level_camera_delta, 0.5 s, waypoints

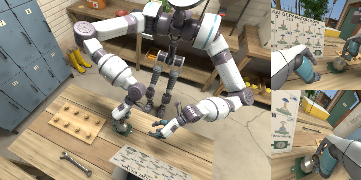R -73 786 353, 0 100 0, -90 0 -43, 4, tips 22 41 133, 26 75 136, 9 55 79. L 126 806 309, -64 71 29, 41 0 91, 19, tips 21 -30 153, 22 -85 155, 9 -54 93. Base. Camera 899, 2 79 61, 100 -2 0

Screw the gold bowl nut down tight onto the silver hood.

R500501501500501500513t501492500i499511498m500500507 L500500500t500500500i500500500m500500500 B500500500
